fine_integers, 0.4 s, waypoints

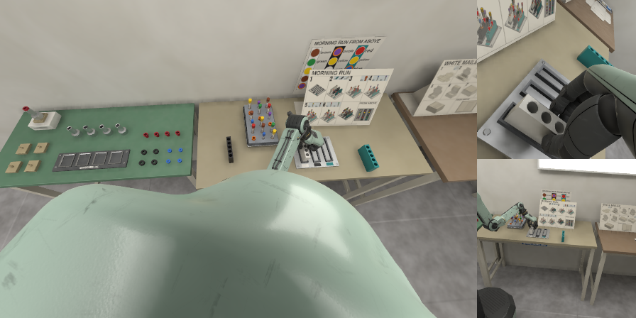R 644 -89 62, -1 1 -100, 52 -85 -2, 19, tips 20 35 148, 30 73 150, 9 73 150, -14 52 67. Base. Camera 87 26 853, 39 19 -90, 44 -90 0
64437,-8855,6201,-30090,-8434,133,1882,2005,3541,14843,3044,7349,14965,898,7317,14986,-1371,5206,6701,0,0,0

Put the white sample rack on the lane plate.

64489,-8713,5894,-30039,-8421,165,341,2205,5745,14141,2894,6425,14662,739,6004,14397,-1369,5210,6693,-5,0,-2
